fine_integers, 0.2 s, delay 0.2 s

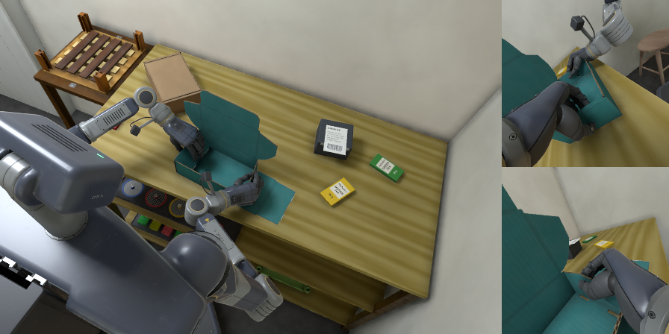R 504 -158 49, 91 7 -42, 19 -95 24, 0, tips 15 39 123, 21 52 126, 5 49 123, -12 47 122, -28 49 109. L 477 67 46, -2 -23 -97, 7 97 -23, 36, tips 15 -20 124, 21 -70 125, 4 -73 125, -12 -70 122, -28 -71 109. Base. Camera -66 -346 1053, 50 18 -85, 43 -90 7
50408,-15834,4923,25239,4468,16356,0,1545,3933,12324,2133,5241,12594,525,4919,12278,-1247,4732,12199,-2755,4899,10936,47662,6679,4628,-1083,-31093,3586,3627,1512,-2011,12383,2099,-6976,12464,427,-7299,12497,-1231,-7013,12172,-2764,-7086,10920,0,0,0

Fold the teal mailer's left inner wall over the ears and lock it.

50505,-15824,4865,25248,4470,16343,0,1755,7237,10524,1732,2238,10793,541,3718,11376,-1242,4786,12191,-2781,4966,10920,47734,7013,3616,-1074,-31179,2706,1376,1611,-2896,12263,2100,-6346,12385,429,-6830,12395,-1229,-6764,12170,-2764,-6786,10920,-5,1,3
